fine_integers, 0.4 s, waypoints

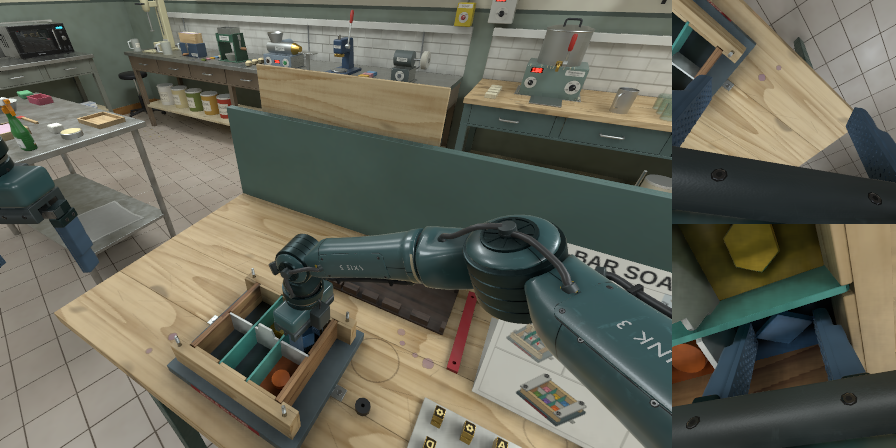R 498 53 41, 0 -1 -100, 81 -59 0, 47. L 421 371 316, 1 0 -100, 0 100 0, 110. Base. Head 0 36. Camera 117 0 593, 81 0 -59, 0 -100 0
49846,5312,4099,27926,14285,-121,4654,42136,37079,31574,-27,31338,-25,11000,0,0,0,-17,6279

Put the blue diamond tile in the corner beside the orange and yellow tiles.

49846,5314,4192,27921,14273,-131,6154,42141,37080,31566,-26,31339,-26,11000,-4,-5,-1,-14,6274
